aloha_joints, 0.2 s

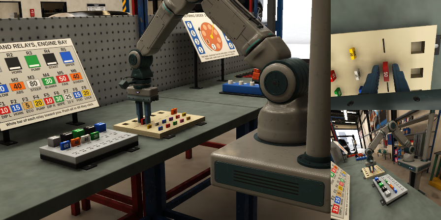R joints 5 41 0 95 0 45 -94, 605 -47 889, -1 -1 -100, 100 -2 -1, 24. Torso joints 524. Base. Camera -342 1062 1247, 59 -78 -22, -80 -60 -4
[0.083, 0.715, -0.002, 1.654, -0.008, 0.780, -1.633, 0.22, 0.524, 0.000, 0.000, 0.000]

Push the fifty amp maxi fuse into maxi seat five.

[0.083, 0.717, -0.002, 1.653, -0.008, 0.781, -1.633, 0.08, 0.524, 0.000, 0.000, 0.000]
